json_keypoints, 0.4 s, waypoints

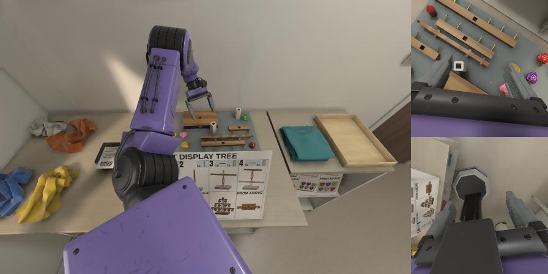R 384 -176 392, 0 0 -100, 0 -100 0, 94. L 391 553 171, -1 -59 -81, -99 11 -8, 94. Base. Head 57 52. Camera 90 66 710, 34 52 -78, 84 -54 0
{"right": {"points": [384.2, -175.7, 512.1, 384.3, -118.7, 392.1, 384.5, -232.7, 392.1]}, "left": {"points": [392.0, 624.3, 267.8, 335.0, 559.7, 166.7, 447.9, 546.8, 175.5]}, "base": [0.0, 0.0, 0.000], "head": [1.001, 0.899]}

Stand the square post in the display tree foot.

{"right": {"points": [384.8, -177.3, 511.2, 384.8, -120.3, 391.2, 385.0, -234.3, 391.2]}, "left": {"points": [378.9, 632.0, 260.1, 322.7, 565.3, 160.0, 436.2, 557.6, 166.2]}}
